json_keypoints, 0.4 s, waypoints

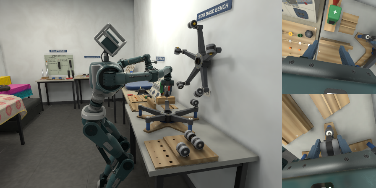R 549 77 163, 0 0 -100, 95 -32 0, 50. L 475 322 276, 28 0 -96, 0 -100 0, 64. Base. Camera 29 -1299 500, 19 95 -23, 98 -20 0
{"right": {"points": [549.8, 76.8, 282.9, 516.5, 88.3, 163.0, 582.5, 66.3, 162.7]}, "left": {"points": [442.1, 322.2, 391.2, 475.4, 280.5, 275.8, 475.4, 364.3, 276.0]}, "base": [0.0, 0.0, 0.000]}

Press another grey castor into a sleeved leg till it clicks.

{"right": {"points": [549.8, 77.0, 275.3, 522.8, 85.7, 154.9, 579.5, 66.3, 155.7]}, "left": {"points": [442.2, 322.3, 391.2, 475.5, 280.6, 275.8, 475.5, 364.4, 276.0]}}
